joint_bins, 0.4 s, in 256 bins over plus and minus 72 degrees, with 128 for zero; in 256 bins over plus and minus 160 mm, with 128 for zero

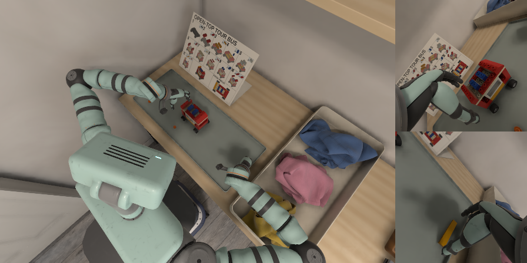R joints 83 63 -76 132 71 -96 120, 474 -128 44, 0 0 -100, 100 6 0, 51, tips 13 -4 105, 13 83 105, 5 36 63. L joints 62 95 -36 137 93 -80 80, 463 259 160, 2 1 -100, -99 17 -1, 70, tips 12 2 104, 20 -81 105, 6 -81 105. Torso joints 154. Base. Camera 227 -146 897, 24 31 -92, 72 -69 -4

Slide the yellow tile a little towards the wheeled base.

128 128 128 127 128 128 128 162 128 128 128 128 128 128 128 128 128 104 176 116 122 138 204 56 224 128 128 128 128 128 128 128 128 128 128 128 128 128
